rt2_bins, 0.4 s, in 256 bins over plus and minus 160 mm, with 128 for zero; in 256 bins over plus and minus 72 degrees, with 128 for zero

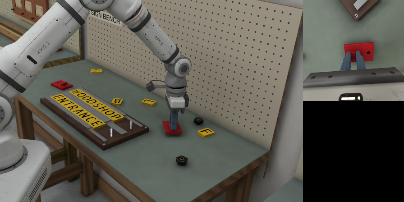R 376 -479 35, 0 -1 -100, 98 21 0, 13. Base. Camera -721 -470 651, 90 6 -43, 9 -99 6

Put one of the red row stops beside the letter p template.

0 129 163 158 127 128 64 236 128 128 128
